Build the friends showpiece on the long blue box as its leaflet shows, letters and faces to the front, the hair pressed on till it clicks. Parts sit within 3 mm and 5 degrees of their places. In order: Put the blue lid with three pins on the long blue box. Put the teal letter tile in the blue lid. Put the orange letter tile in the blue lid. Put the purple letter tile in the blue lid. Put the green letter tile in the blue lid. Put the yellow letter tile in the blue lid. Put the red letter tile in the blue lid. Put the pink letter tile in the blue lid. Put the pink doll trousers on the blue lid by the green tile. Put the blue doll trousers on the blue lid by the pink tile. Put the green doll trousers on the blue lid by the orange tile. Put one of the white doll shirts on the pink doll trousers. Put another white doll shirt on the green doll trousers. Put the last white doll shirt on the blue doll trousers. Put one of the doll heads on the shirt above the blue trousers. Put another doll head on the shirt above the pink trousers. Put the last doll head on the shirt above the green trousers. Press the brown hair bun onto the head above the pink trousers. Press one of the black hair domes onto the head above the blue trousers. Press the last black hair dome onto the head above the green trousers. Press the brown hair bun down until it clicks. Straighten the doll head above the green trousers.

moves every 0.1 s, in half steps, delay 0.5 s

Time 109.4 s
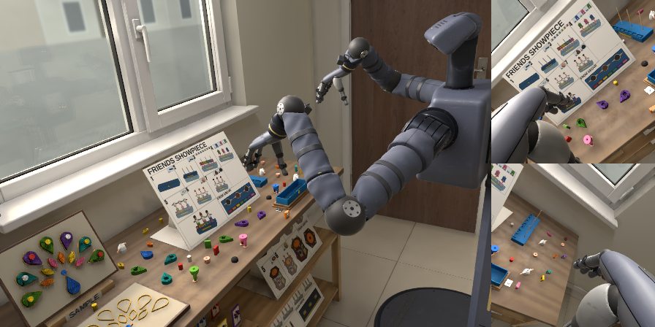C522 R576594625500600500424500565096t515488623i521606624m504606625r487607622l472604602e644588657 L509616523500600500576500436096t515512623i521394624m504394625r487393622l472396602e550620451

hold
R500496500 L500496500
R500484500e500484500 L500484500e500484500
R500468500e500468500 L500468500e500468500
R502454500e500456500 L502454500e498456500
R502450500e498456498 L502450500e496454500
R500454500e498458498 L500456500e498456500
R500462500e500462500 L500460500e500460500
R500464500e500462500 L500462500e502462500
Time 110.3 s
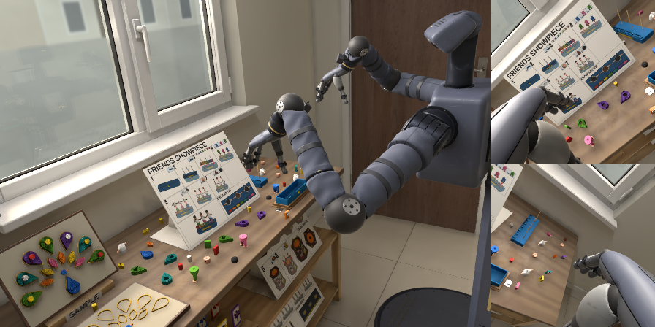C522 R576591625500600500424500565096t515488623i521606624m504606625r487607622l472604602e644587657 L509613523500600500576500436096t515512623i521394624m504394625r487393622l472396602e550619451

R500458500e500458500 L500458500e500458500
R500460500e500458500 L500460500e500460500
R500462500e500462500 L500462500e500462500
R500464500e500464500 L500462500e500464500
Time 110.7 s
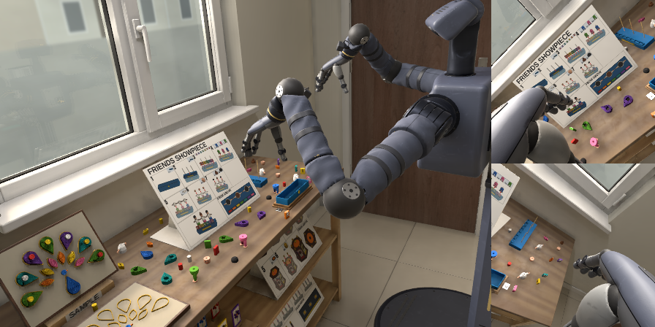C522 R576581625500600500424500565096t515488623i521606624m504606625r487607622l472604602e644577656 L509604523500600500576500435096t515512623i521394624m504394625r487393622l472396602e549609451

R500468500e502468502 L500468500e502468500
R502482500e502478502 L500484500e506482500
L502496500
hold
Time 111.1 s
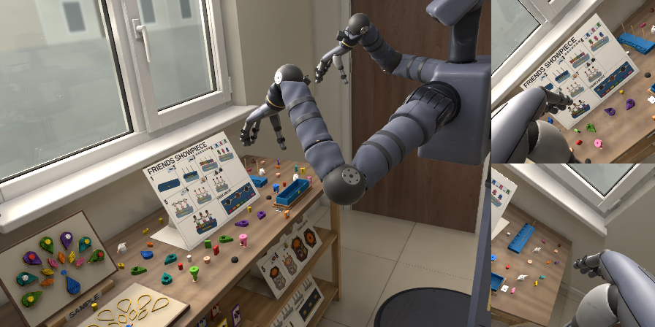C522 R576573625500600500424500565096t515488623i521606624m504606625r487607622l472604602e644569656 L509595523500600500576500436096t515512623i521394624m504394625r487393622l472396602e550600451

hold
hold
R492522508498502502500e518496509 L480516491496496502500
R481548519496502504500e533494516 L459538480492492502500
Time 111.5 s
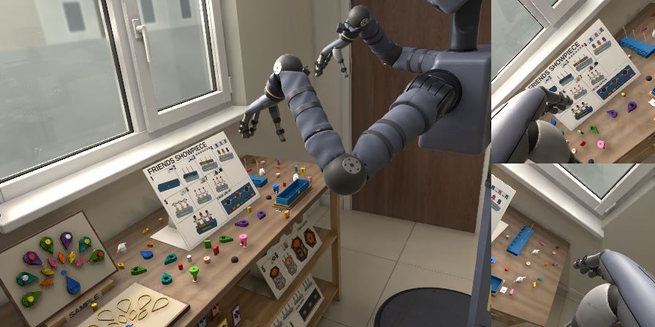C522 R576568625500600500424500565096t515488623i521606624m504606625r487607622l472604602e644562657 L509590523500600500576500436096t515512623i521394624m504394625r487393622l472396602e550594451

R470574532496504504500e543496520 L438560470486486503500
R464592540494506506500e537514518 L424572466484484503500
R462602544492510508500 L416578461482482503500
R461604546490512507500 L414580459482482503500
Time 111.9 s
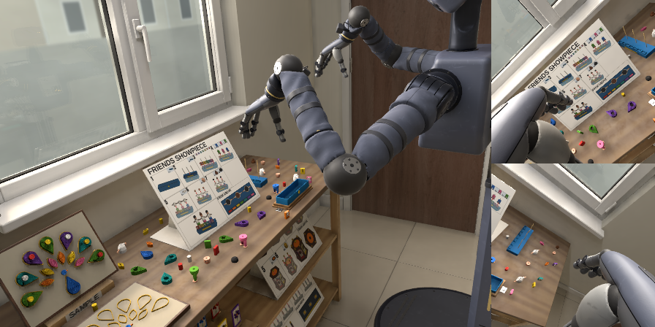C522 R576568625500600500424500565096t515488623i521606624m504606625r487607622l472604602e644562657 L509590523500600500577500436096t515512623i521394624m504394625r487393622l472396602e550594451

R461604546486514507500 L414580459480484505500
R463604548482516507500 L414580459480484503500
R463604550476520507500 L416580459482484503500
R463604550470524504500 L420576463484484503500
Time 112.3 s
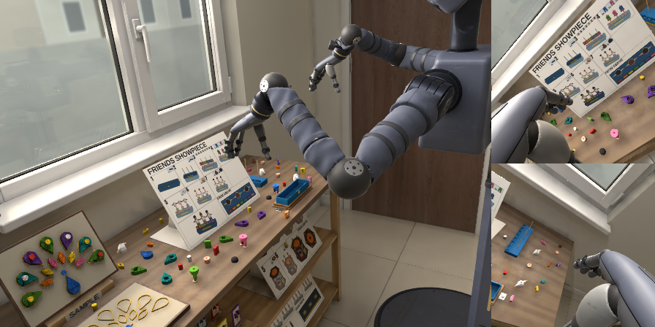C522 R569585632497600496426500567096t515488623i521606624m504606625r487607622l472604602e652562660 L495603515499599490583495444096t515512623i521394624m504394625r487393622l472396602e552596450

R463604550466526502500 L434560470486488501500
R465598546466526502500 L451542479490492501500
R472578536472522502500 L475522489494496502500
R481554525480516503500
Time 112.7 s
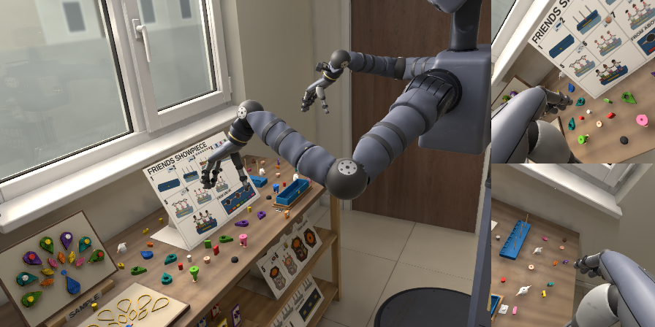C522 R561607641491598485434506575096t515488623i521606624m504606625r487607622l472604602e654576661 L477621506501597475589488456096t515512623i521394624m504394625r487393622l472396602e551597452

R489528513488508501500
L502498500
hold
hold
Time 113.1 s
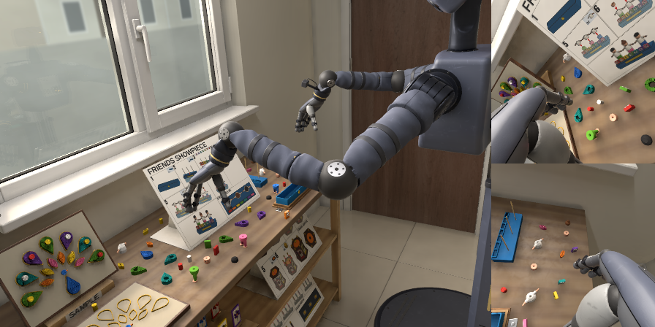C522 R553629650486592463448525582096t515488623i521606624m504606625r487607622l472604602e653589659 L464633499503594467592484465096t515512623i521394624m504394625r487393622l472396602e547601460

hold
hold
hold
Ri501500500r500492501l500499501
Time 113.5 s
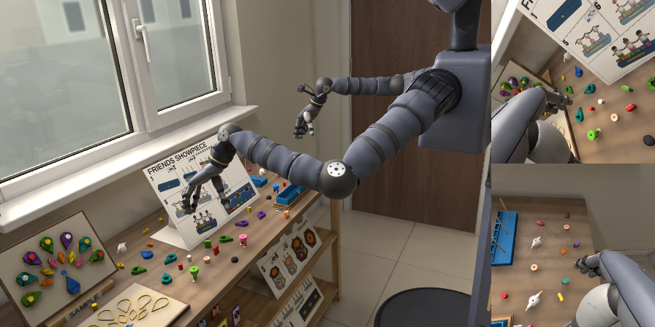C522 R551634653483589457452531582096t515488623i521606624m504606625r487607622l472604602e652593657 L464633499503594466592485465096t515512623i521394624m504394625r487393622l472396602e547601460

Ri502500500m501500500r500462496l502480507
Rm502500500r502437471l505448498
Ri502500500r502446450l507437471
Rr502472451l505457452
Rr501495472l502486460
Rl500500482
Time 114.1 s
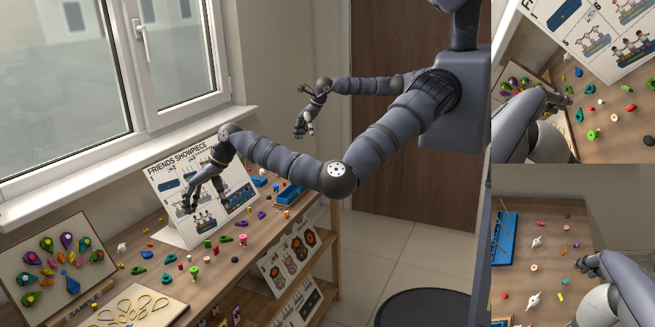C522 R551634653483589457452531582096t515488623i522606624m504606625r487602622l472603603e652593657 L464633499502594466592485465096t515512623i521394624m504394625r487393622l472396602e547601460

Rr500501497
Rr500500498l501500498 L512500501504500498500
L534502504514502495500
L562506507525506491500
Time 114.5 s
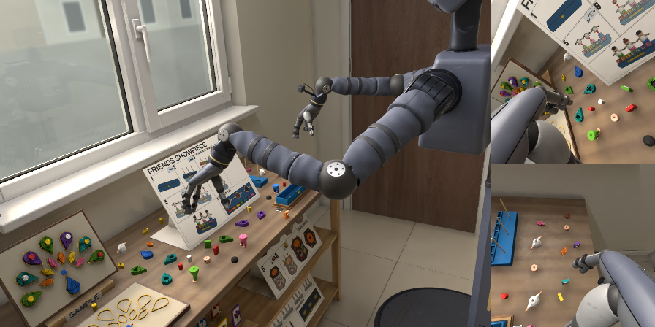C522 R551634653483589457452531582096t515488623i524605624m506606625r489540572l479537570e652593657 L464633499502594466592485465096t515512623i521394624m504394625r487393622l472396602e547601460

L586510511533508490500
L599514514535506492500e568520434
L605522518530504498500e579544448
L607532522522500501500
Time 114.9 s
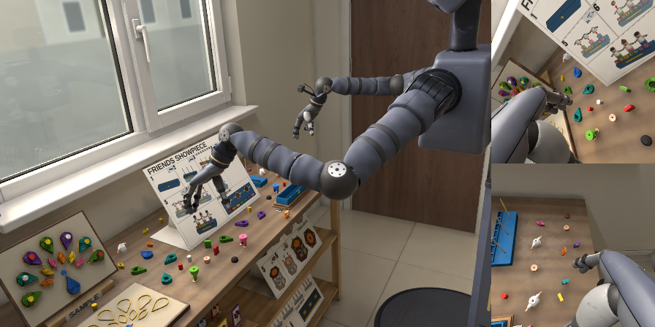C522 R551634653483589457452531582096t515488623i524605624m506606625r490540566l479539560e652593657 L466633500503595469592485464096t515512623i521394624m504394625r487393622l472396602e548601460

L605536524514496503500
L601538530510492505500
L596540533504490506500
L584536533500488506500
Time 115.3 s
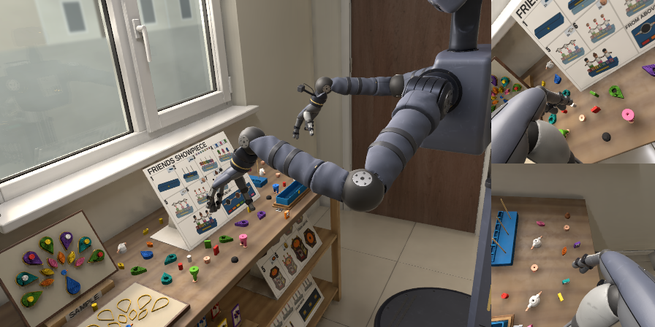C522 R551634652483589457452531582096t515488623i524605624m506606625r490540566l479539560e652593657 L484636503507599491590490457096t515512623i521394624m504394625r487393622l472396602e558603447

L565528528500490504500
L541518518500492502500
L518508509
hold
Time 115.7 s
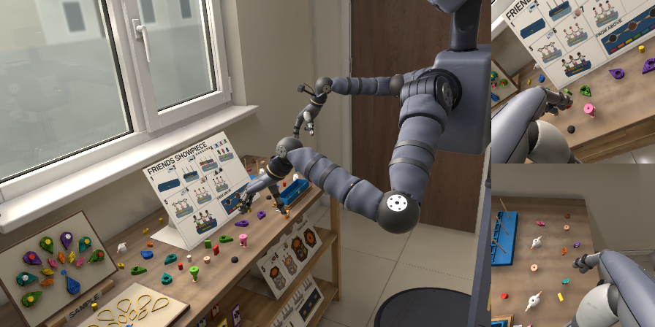C522 R551634653483589457452531582096t515488623i524605624m506606625r490540566l479539560e652593657 L506643510503600501591498460096t515512623i521394624m504394625r487393622l472396602e576615441

hold
hold
B500500506
B500500517
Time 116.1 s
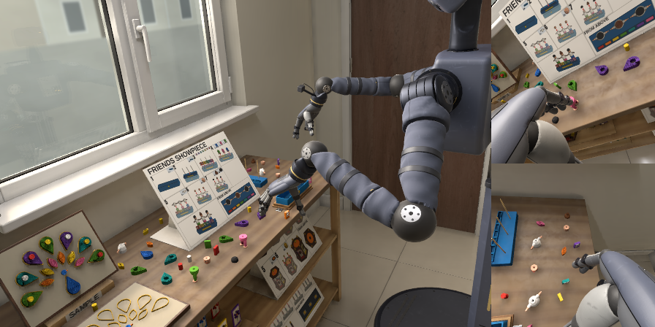C522 R551634653483589457452531582096t515488623i524605624m506606625r490540566l479539560e652593657 L518648515499600501594501466096t515512623i521394624m504394625r487393622l472396602e586622442

B500500530
R498500496 L500500496 B500500542
B500500553
R498498496 L500500496 B500500563
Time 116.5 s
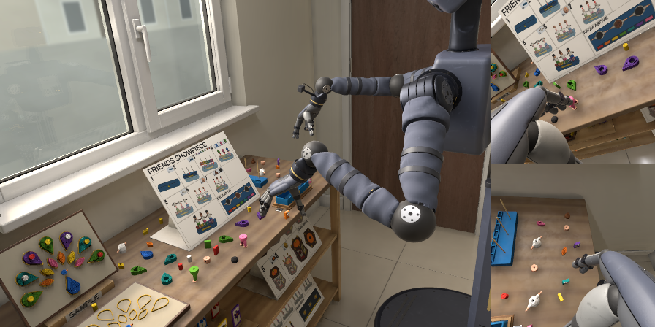C522 R551634653483589457452531582096t515488623i524605624m506606625r490540566l479539560e652593657 L518648515500600500594500466096t515512623i521394624m504394625r487393622l472396602e586622442

R498498498 B500500570
B500500574
B500500576
L502500500 B500500577
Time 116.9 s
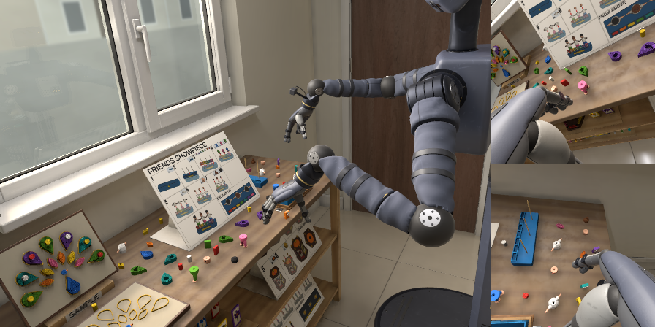C522 R539634641488589456444531577096t515488623i524605624m506606625r490540566l479539560e642593655 L520648500500600500597500475096t515512623i521394624m504394625r487393622l472396602e593622437

B500500575
B500500570
B500500563
B500500555
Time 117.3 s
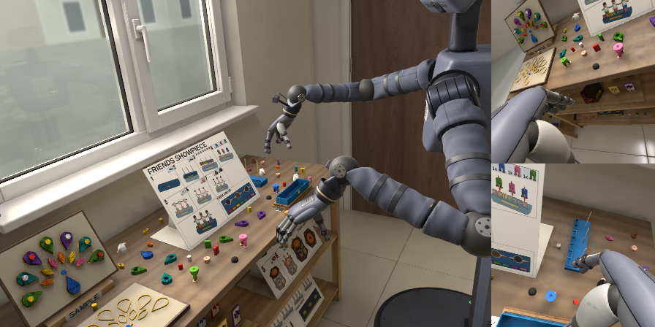C522 R518634612497589454429531564096t515488623i524605624m506606625r490540566l479539560e617593649 L530648471500600500600500496096t515512623i521394624m504394625r487393622l472396602e613622424

B500500545
B500500533
R502500504 L498500502 B500500520
B500500508
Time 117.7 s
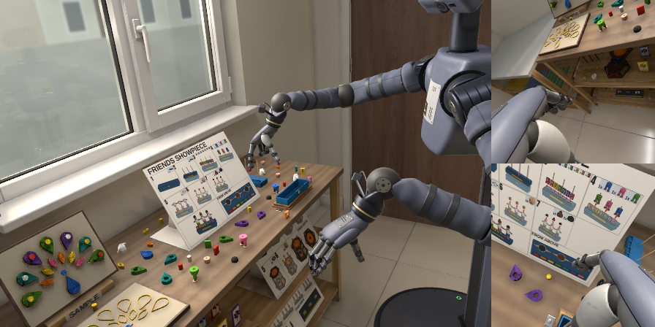C522 R504634579507589455417531547096t515488623i524605624m506606625r490540566l479539560e592593636 L546649444500600500598500518096t515512623i521394624m504394625r487393622l472396602e638622416

L498498504
R500500502
hold
R500500500
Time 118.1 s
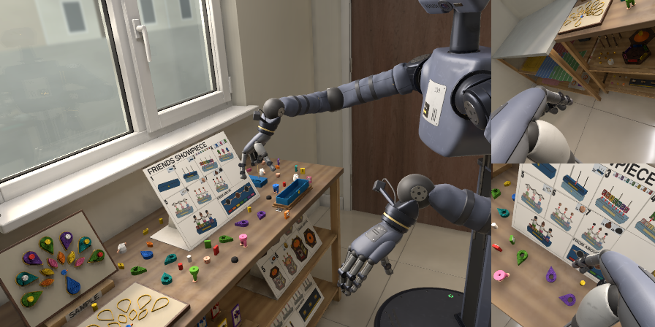C522 R500634559513589456412530536096t515488623i524605624m506606625r490540566l479539560e578593625 L557649430500600500595500530096t515512623i521394624m504394625r487393622l472396602e654622414

hold
hold
R513506521502514504500t500505501i500492501m500495500
R526514543504532508500t500512501i500486501m500488500
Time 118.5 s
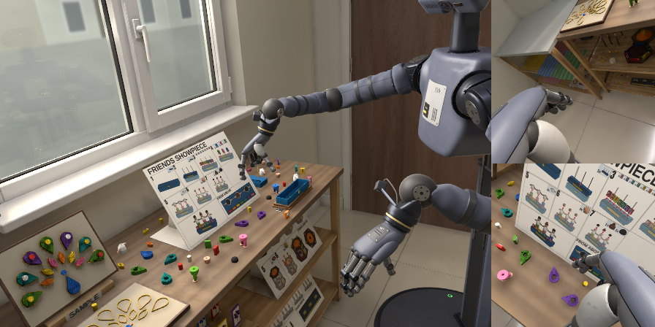C522 R499634559513589456412531536096t515488623i524605624m506606625r490540566l479539560e577593624 L558648430500600500595500531096t515512623i521394624m504394625r487393622l472396602e656622414

R536526568507548512500m500488500
R541536582509560513500t500506500i500496500m500495500
R537544594511566513500t500504500i500499500m500495500
R529548600511566511500t500508501i500496500e534520530
R516550603510568509500t500503500i500499500e525518517
R508548607510568507500e516520505
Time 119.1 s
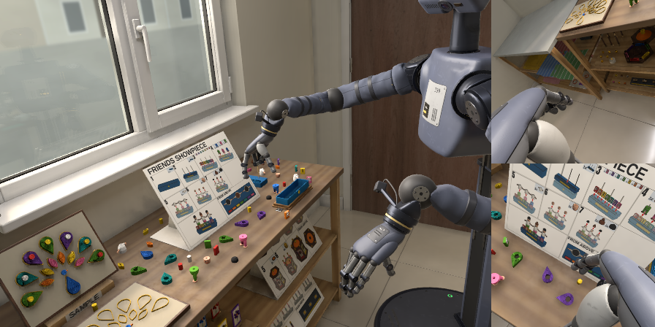C522 R501635563505590456415527546091t515493624i524597626m506601625r490540566l479539560e580594628 L557649430500600500595500530096t515512623i521394624m504394625r487393622l472396602e655622414

R500546608510568503500e506520494
R494542606508568502500e497518486
R486538601508570502500e487514475
R480534599510570503500e476512463
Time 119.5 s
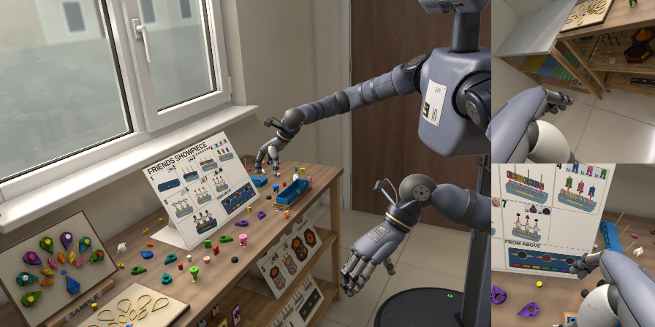C522 R508644583478592467443516581075t515502624i524591625m506592625r490540566l479539560e589599637 L558648430500600500595500530096t515512623i521394624m504394625r487393622l472396602e655622414

R477530591510568501500e465506450
R475526581510564501500
R479518561508552500500
R484510541506536498500
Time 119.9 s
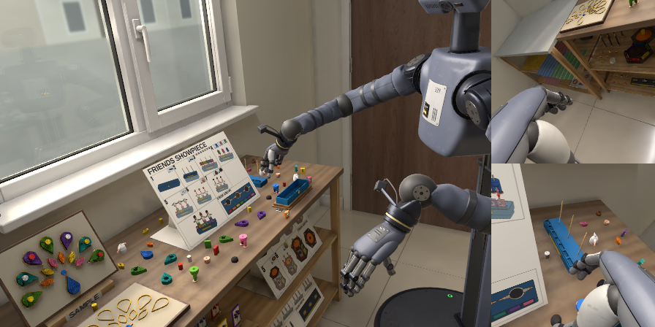C522 R507654607463592488489509599074t515503624i524591626m506591625r490540566l479539560e591603637 L558648430500600500595500531096t515512623i521394624m504394625r487393622l472396602e655622414

R491504522504518498500
R498500506502506500500
hold
R500500500
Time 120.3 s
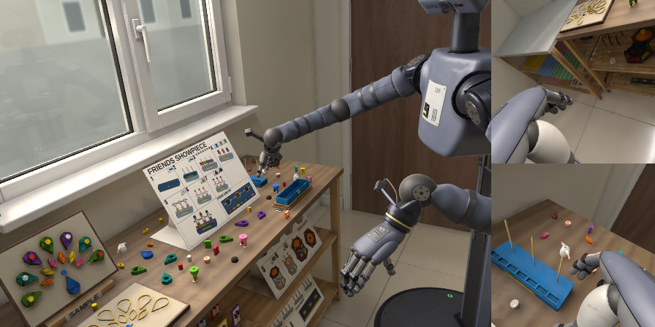C522 R503661628462592513538503592074t515503624i524591626m506591625r490540566l479539560e584605627 L558648430500600500595500531096t515512623i521394624m504394625r487393622l472396602e655622414

hold
R500502500
R498516498
R498532496
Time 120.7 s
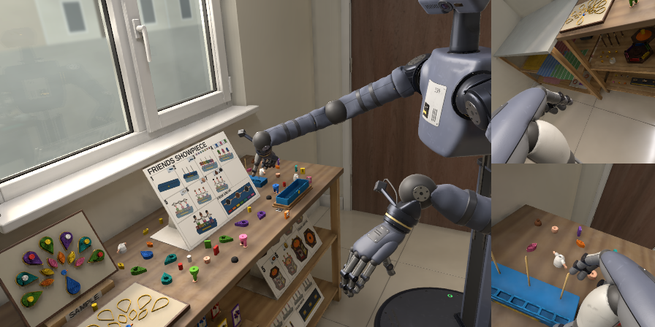C522 R501662634466591522554500584074t515503624i524591626m506591625r490540566l479539560e580604620 L558648430500600500595500531096t515512623i521394624m504394625r487393622l472396602e655622414

R498542496
R498544498
R500540498
R502530500
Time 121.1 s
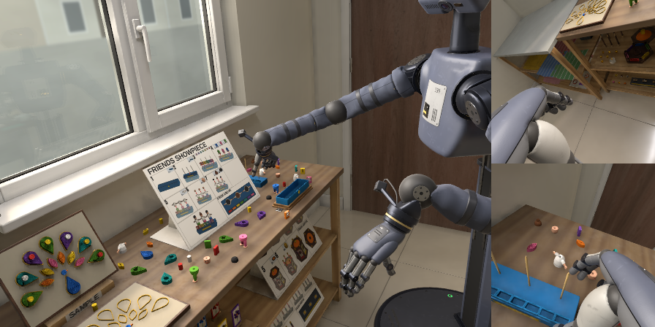C522 R501662634466591522554500584074t515503624i524591626m506591625r490540566l479539560e580604620 L558648430500600500595500531096t515512623i521394624m504394625r487393622l472396602e655622414

R500516500
hold
R500500500
hold
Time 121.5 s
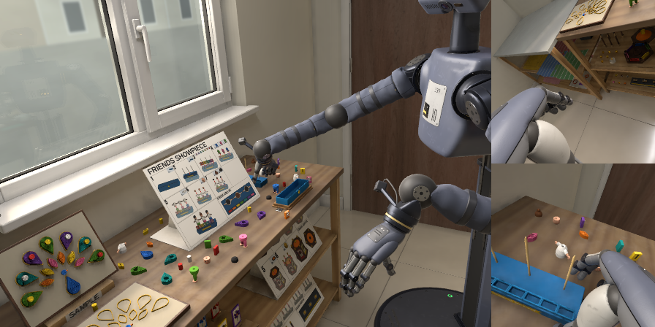C522 R500671633466591522554500584074t515503624i524591626m506591625r490540566l479539560e579606615 L558648430500600500595500531096t515512623i521394624m504394625r487393622l472396602e655622414

Rt500505500i500496500m500496500
Rt500513500i500489500m500488500
Rt500513500i500489500m500488500
Rt500505500i500494500m500493500
Rt500508500m500497499r500500499l500500499
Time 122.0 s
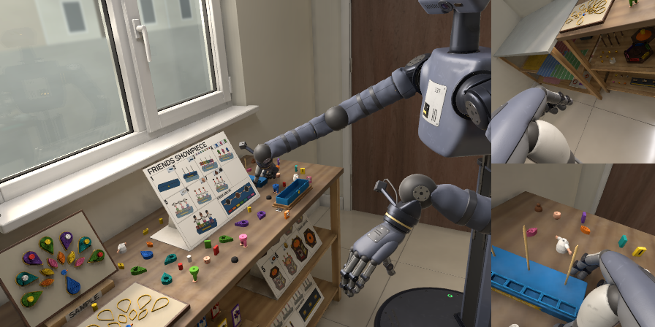C522 R500674633466591522554500584074t515503624i524591626m506591625r490540566l479539560e578608612 L558648430500600500595500531096t515512623i521394624m504394625r487393622l472396602e655622414

Rt501521497i499492499m500492498r500500497l500500498
Rt502534492i499486498m500486496l501500497
Ri499485498r500500497
R500498500t503533492i498482498m500482496r500500497l501501497
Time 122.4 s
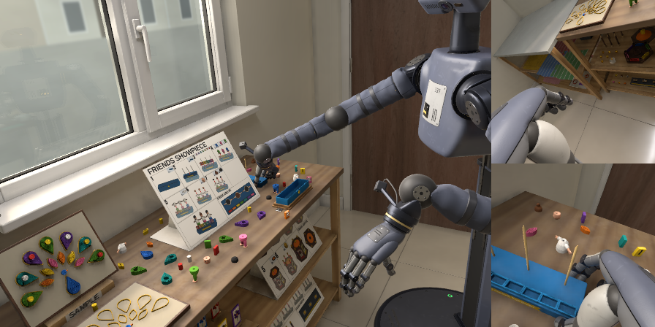C522 R500674633466591522554500584056t515511624i524582626m506582626r490540566l479539560e579608612 L558648430500600500595500531096t515512623i521394624m504394625r487393622l472396602e655622414

R500490500
R500482500m500481496r500500497l500500498
R500478500t502531493i499483498m500483496r500501497l500500498
R500476500t502529494i499485498m500484497l500500498
R500484500t502528494i499486498m500485497r500501497l500501498
Rt502526495i499487498m499486497r500501498l500501498
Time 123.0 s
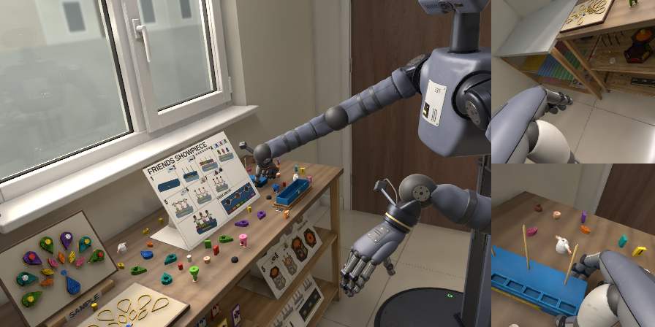C522 R500674633466591522554500584053t515515624i524582625m506582625r490540562l479539556e579608612 L558648430500600500595500531096t515512623i521394624m504394625r487393622l472396602e655622414

Rt501524495m499487497
Ri499488499r500501499l500501499
R502498502500498500500t501523496r500501499l500501499
R509490511498486502500t502525495
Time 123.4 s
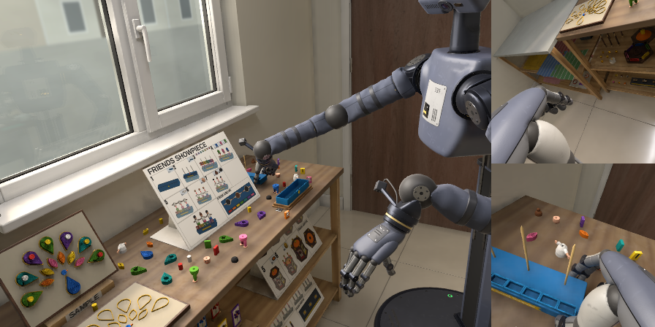C522 R500670633466591522554500584053t515514624i524582626m506582625r490541559l479540553e579607615 L558648430500600500595500531096t515512623i521394624m504394625r487393622l472396602e655622414

R523480521496472502500t502528494i499486498m500486497r499501499e549496591
R540470530496458502500t502529494m500485497
R552464533494450502500i499485498
R567460526496442502500
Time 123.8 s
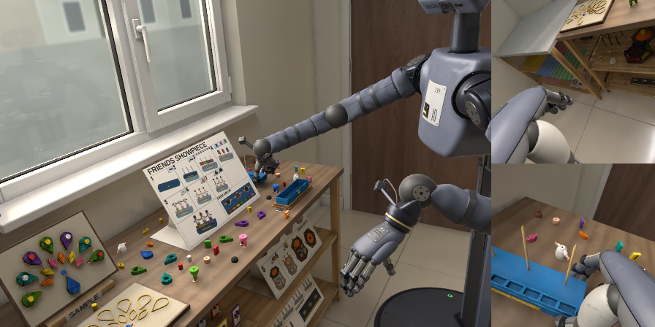C522 R500669633466591522553500585053t515514624i524582625m506582625r490542557l478541551e579607615 L558648430500600500595500531096t515512623i521394624m504394625r487393622l472396602e655622414

R579456514496436500500
R588458495498434500500
R590462473498434500500
R585476451498432500500e593442559
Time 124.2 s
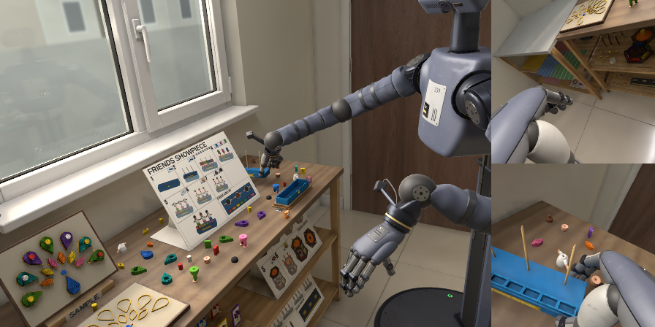C522 R506665638461591511532502595053t515514624i524582625m506582625r490543556l478541551e588606632 L558648430500600500595500530096t515512623i521394624m504394625r487393622l472396602e655622414

R572486436500432500500e572450540
R556498429502432500500e553462525
R542506426502434502500
R530512434500438504500
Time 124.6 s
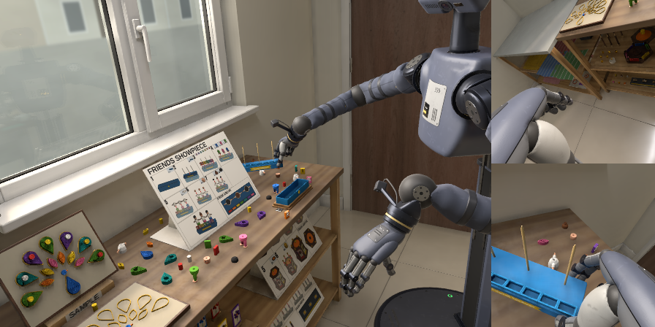C522 R523656638460591491487504599053t515514624i524581625m506581625r490543556l478541551e611598656 L558648430500600500595500530096t515512623i521394624m504394625r487393622l472396602e655622414

R521518445500444504500
R512526463500460504500
R505536482500480502500
R500532494
